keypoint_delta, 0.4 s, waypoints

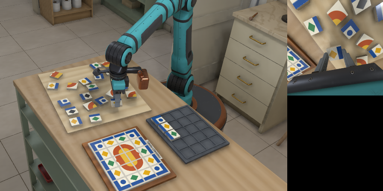R -34 900 1154, 0 100 0, -20 0 98, 44. Camera 1824, 5 60 80, 100 -9 0

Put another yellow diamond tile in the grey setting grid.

R660494476511500513487501486
